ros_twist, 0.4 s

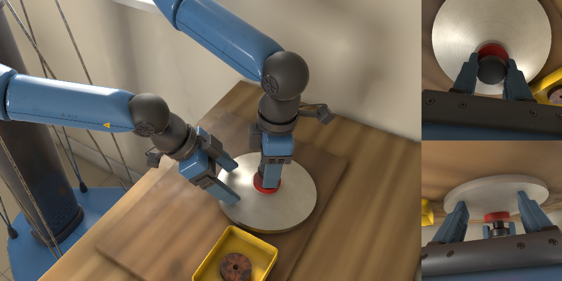R 521 26 42, 57 31 -76, -48 88 0, 75. L 585 64 67, 0 0 -100, 49 -87 0, 40. Base. Camera 726 -430 627, -35 64 -69, 88 48 0

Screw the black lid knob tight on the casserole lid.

right_twist: {linear: {x: 0.000, y: 0.000, z: 0.000}, angular: {x: 0.00, y: 0.00, z: 0.00}}
right_gripper: {position: 0.075}
left_twist: {linear: {x: 0.000, y: 0.001, z: 0.000}, angular: {x: 0.00, y: -0.02, z: -1.32}}
left_gripper: {position: 0.029}
cmd_vel: {linear: {x: 0.000, y: 0.000}, angular: {z: 0.000}}
